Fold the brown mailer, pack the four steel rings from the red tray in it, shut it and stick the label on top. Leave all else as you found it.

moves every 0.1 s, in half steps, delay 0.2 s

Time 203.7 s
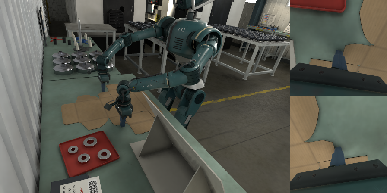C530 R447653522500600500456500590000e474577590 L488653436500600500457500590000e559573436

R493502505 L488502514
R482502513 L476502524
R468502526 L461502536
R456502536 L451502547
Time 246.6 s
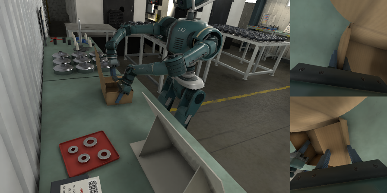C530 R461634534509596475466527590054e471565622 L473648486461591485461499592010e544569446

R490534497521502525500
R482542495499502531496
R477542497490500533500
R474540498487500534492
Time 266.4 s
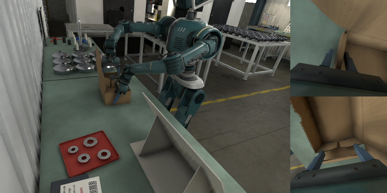C530 R456631538500600500407500464092e469558611 L468647485460591485465500594036e542567447

R504500500
hold
hold
R509496482500500500488 L502500501
R518486466500500500470 L504500502500500500464
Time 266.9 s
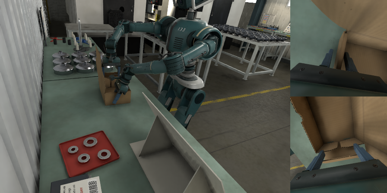C530 R457631538500600500407500464092e469558611 L468647485460591485465500594036e542567447

R518466469 L503500499
R515448485498506499500e497472496
R517452507486536493500e500478538
R520466522474566484500e505494577
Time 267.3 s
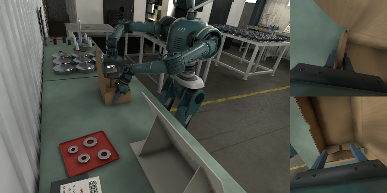C530 R460625533500600500406500465069e469557607 L469647485460591485465500594018e542567447

R517474532469580477500
R512476533470582471500 L500502500
R502486535473582466500 L500506500
R490498537476580460500 L500512500
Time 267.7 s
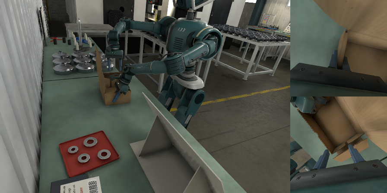C530 R463618537506598483400507504062e470555620 L469647485460591485465500594009e543568447

R477514535477576454500
R465524532479574450500e529524558
R457530530480574447500
R457532527480566447500
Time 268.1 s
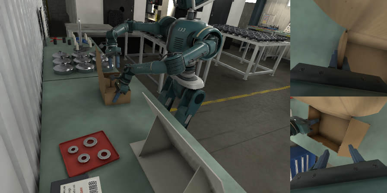C530 R461618545517588456431543558062e476560638 L469647485460591485465500594009e542568447

R467546519480538460500
R478560507481512481497
R494560486487502495497
R506550471496500500496
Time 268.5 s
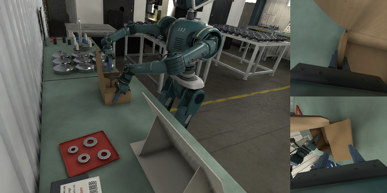C530 R453626550524573437475568569062e481566646 L469647485460591485465500594009e542568447

R513522462504500502500
R521504452508498502500e482490470
R522498448510498503500
R520504452513498505495
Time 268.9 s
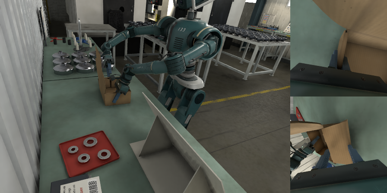C530 R453633547523572435475569568058e480571643 L469647484460591485465500594009e543568447

R520512454513498505500
R519518458513498505500
R518522462512498504500
R515526467510498503500
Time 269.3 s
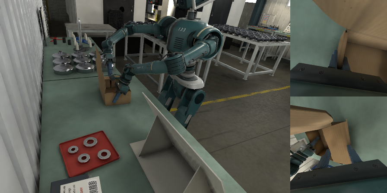C530 R456629540519581445472559576053e476566637 L469647484460591485464500593009e543568447

R512530477
R508530489501496498500
hold
hold
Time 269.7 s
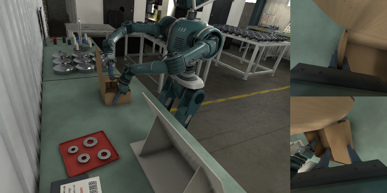C530 R457628535517585451471552580052e473563631 L469647484460591485464500593009e543568447

R503508504493498496508
R499486515488496496516
R495464527481496493500
R489450539475498491500
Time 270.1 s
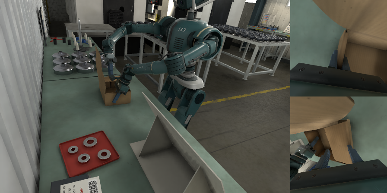C530 R457627536519584450471554579061e474564631 L469647484460591485465500593009e543568447

R478460556471500491500
R473482569470500489500
R474510568472500488500e529516544
R477528553478500491500e522520527
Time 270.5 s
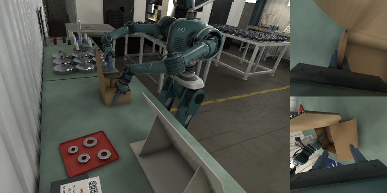C530 R454619546524572436474569568068e479565642 L469647485460591485465500594009e542568447

R485524528486500497500
hold
R500502500
hold
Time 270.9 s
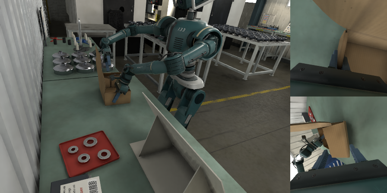C530 R450623555528561426478579557068e484569649 L469647485460591485465500594009e542568447

R500508500
R504534493495500497500
R507558483491500495500
R509558473493500496500
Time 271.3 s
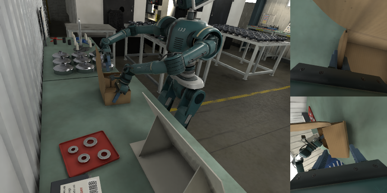C530 R451624555528561426478579557068e484569650 L469647485460591485465500594009e542568447

R512542468
R514520464
R514500464
R512486464510502503500e485482485
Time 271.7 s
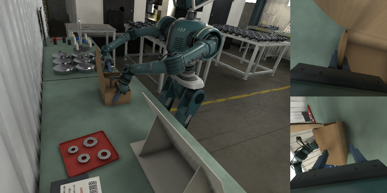C530 R453634549529557423479582553068e483576645 L469647485460591485465500594009e542568447

R513482462519502507494e477466479
R512488464525500508500
R512496468528500510489
R509502473530500511500
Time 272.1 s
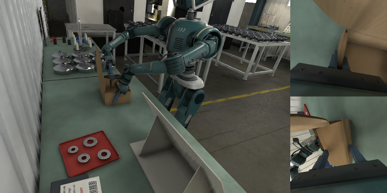C530 R456632542527563427478578559067e480573642 L469647485460591485465500594009e542568447

R508502477530500511497
R506504480528500510500
R505506482527500509500
hold
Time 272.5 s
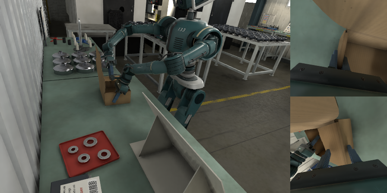C530 R458632536521581445471559576053e475566634 L469647485460591485465500594009e542568447

R499502497506500501500
hold
hold
R502504496515500506500
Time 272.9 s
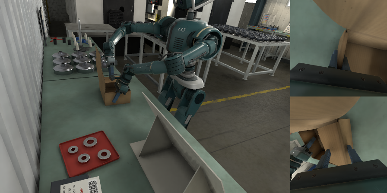C530 R459632534518587454469549581053e473562628 L469647485460591485465500594009e542568447

R503506495532500512500e484464449
R502510492542500515500
R501512494545500517500
R500516496547500518500
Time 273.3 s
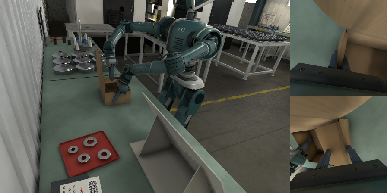C530 R459633534512594468467535588053e471559623 L469647485460591485465500594009e543568447

R499522497542500520500
R491532495521502525500
R485540494499502531497e500498482
R479542496490500533500e500500500
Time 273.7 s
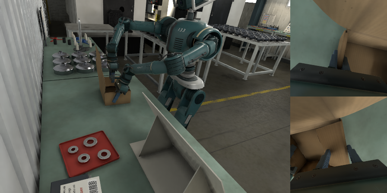C530 R459637533498600498465501594053e469553605 L469647485460591485465500594009e542568447

R476540499484500535492
R475534500484500535500
R477526501486500531490
R479514505491500522489
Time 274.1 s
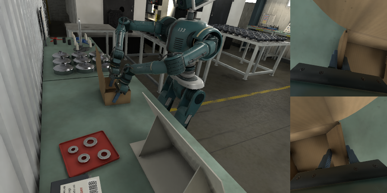C530 R455644533476597492465499594044e469553603 L469647485460591485465500594009e542568447

R486506506494500511485
R490502511
R494498508500500500475
R495496506
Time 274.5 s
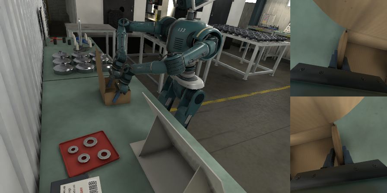C530 R451647535461591485465500594021e469556606 L469647485460591485465500594009e542568447

R496494503
R498494499
R499494497
hold
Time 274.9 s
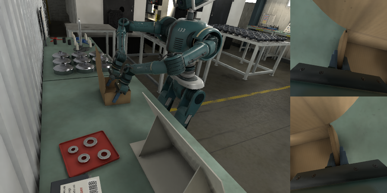C530 R450647536461591486465500594009e469556607 L469647484460591485464500593009e543568447

hold
hold
R498508499497500501506e500498500
R498520499
R498526499
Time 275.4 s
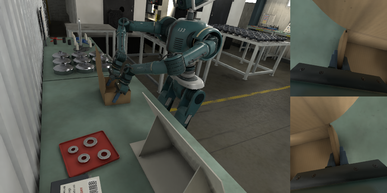C530 R450646536460591486465499594009e469555607 L469647484460591486464499593009e543568446

R500534500500500500500
R500542500502500501500
R500546500504500500506
R500544500509502500500
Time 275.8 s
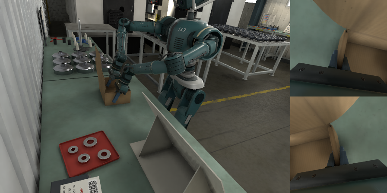C530 R450647536460590485464499593010e469556607 L469647485460591485464500593009e542568447

R500540500511502501500
R500538500510502503500
hold
hold
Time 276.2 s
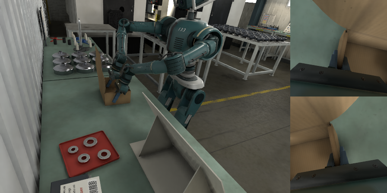C530 R450648536460590486464498593010e469557606 L469647485460591484464500593009e542568447

L501522503500502500506
L504532502
L504540502498500499500
L504546502496500495500
L504548502494500495506
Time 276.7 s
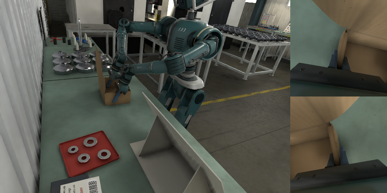C530 R450649536459590486464498593009e469557605 L469647485460590484464501593009e542568447

L504546502490500493500
hold
hold
R501520498503502499490 L504522502500498496490
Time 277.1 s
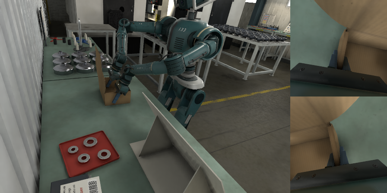C530 R450649536459590486464498593009e469557605 L469648484460590483465502594010e542569448

R501504498496502498535 L504506502505498498534
R500494500496502498500 L504496502e503488495
R499488502 L504490502
R501492503
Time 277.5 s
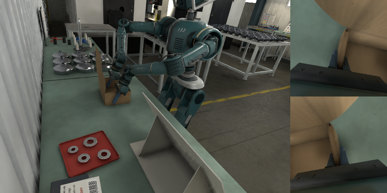C530 R450648536460591485464500593014e469557607 L469648484460590485465500594010e543569447

L500498500
hold
hold
hold
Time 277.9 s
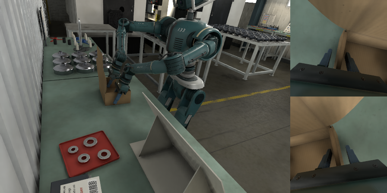C530 R450647536460591485465500594044e469556608 L469646485461591485464500593042e542567447

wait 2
L500500500
L502498501
hold
L503500499
hold
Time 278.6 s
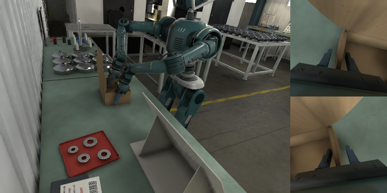C530 R450647536460591485465500594044e469556608 L469646485461591485464500593044e542567447

hold
R504464502e499472506 L502466501e501500498
R508426502e501448516 L505428503e507460486
R510410503e504444522 L510412503e508442484
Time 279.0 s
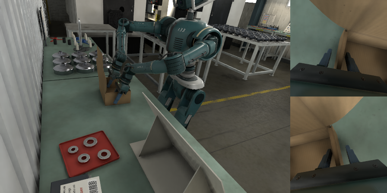C530 R450646536460591485465500594044e469556608 L470646485461591484464501593044e543567446

R511418510501500498528e507452526 L515416501501500498460e516448483
R519442537500506491500e509464548 L542428502505500491460e526458475
R531468566500514482500e512478567 L575438499508498484460e540462467
R536484582499518479500e517488576 L594448493509496478466e551468463
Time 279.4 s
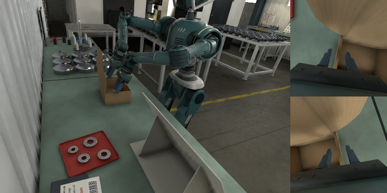C530 R452628538461591485465500594050e470545612 L472627485461591485465500593038e545558443

R535488584501518480500 L599454488509496478500e557472464
R533494585502518479500 L600462485509496478500e561480466
R531498588502518479500 L602466481510494476500e568482465
R530502590504518479500 L603466479510494476500e569480471
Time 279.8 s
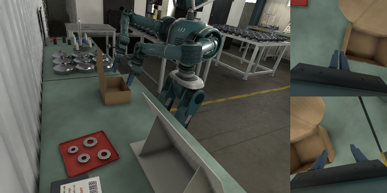C530 R460624555473596490478504597072e473541628 L492616483475596491462499593002e555551436

R528504589506518480500 L603468479509496478500
R526504588506520480500 L603468479509496478500
R526506588506520480500e548530577 L595470482508496477500
R525508590506518480500 L560482489506498485500
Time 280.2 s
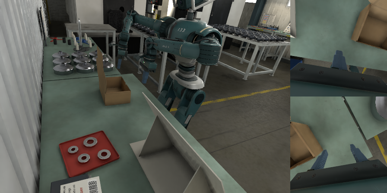C530 R466624574486599495492504600072e480543645 L514608479491600497459499591000e571547429

R524508585505518482500
R513504552504512488500
hold
R500500500
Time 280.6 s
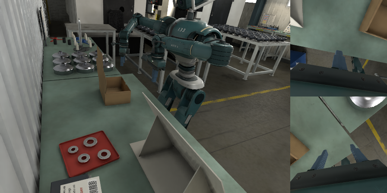C530 R471625592499600499506501600072e492549661 L525605477499600501458499591000e581546426

hold
hold
B501502502
L500500500 B502506506
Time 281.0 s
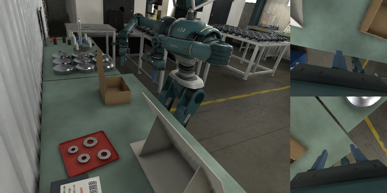C530 R471625593500600500507500600072e493549662 L524605477499600501458499591000e581546426

B504510510
B506514514
B508517518
B509521522
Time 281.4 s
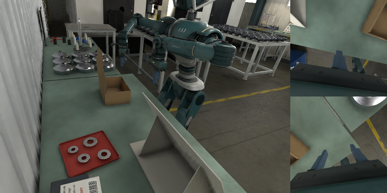C530 R471625587500600500504500600072e492549658 L526605473499600500456499590000e583546424

B511524526
B512527529
B513530532
B514533535
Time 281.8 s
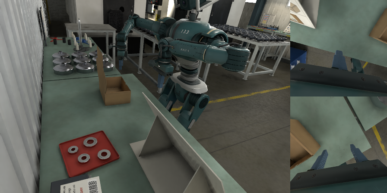C530 R469625569500600500498500600072e486549643 L533605459499600500450499586000e592546415

L501500498 B515535537
B516536538
B516538540
B516539541
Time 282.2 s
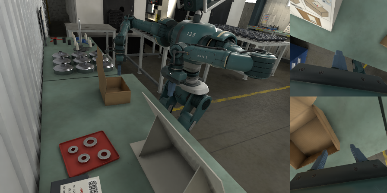C530 R470625542500600500487500599072e478549617 L545605438499600500441499581000e607546402

B517540542
B517540543
B517539542
B516539541
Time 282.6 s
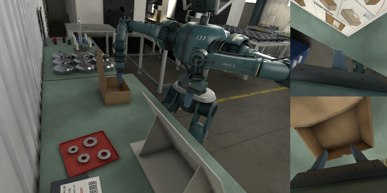C530 R474625510500600500475500597072e473549586 L561605416499600500431499573000e628546388

B516537539
B515536539
B515534537
B514532534
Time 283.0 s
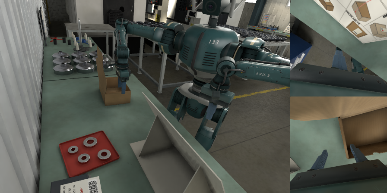C530 R482625479500600500463500593072e472549555 L580605397499600500423499564000e650546377

B513529531
B511526528
B510523524
B509520521
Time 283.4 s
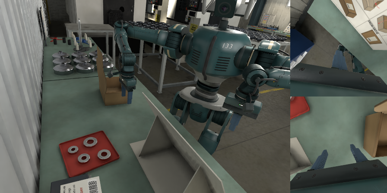C530 R491625455500600500454500589072e473549528 L596605383499600500417499556000e669546370

B507517517
B506513513
B504508509
B502504505
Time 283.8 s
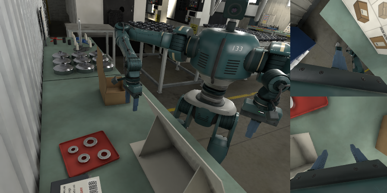C530 R497625442500600500449500586072e476549511 L606605376499600500414499551000e681546366

hold
hold
hold
hold
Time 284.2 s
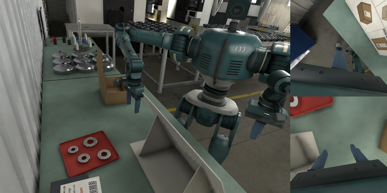C530 R499625438500600500448500585072e477549507 L610605374499600500413499550000e685546365

hold
R469510471
R436522441
R422526428
R424526427
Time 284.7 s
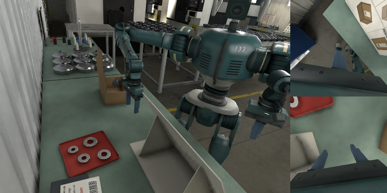C530 R497626436500600500448500585072e477549505 L610605374499600500413499550000e685546365

R425526428e499498424
R423526429
R422524428
R422526428
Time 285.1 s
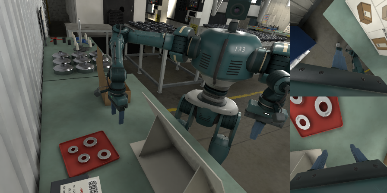C530 R481632421501600500448500585072e476549490 L610605374499600500413499550000e685546365

R422526428
R430524435
R456514458
R484506486
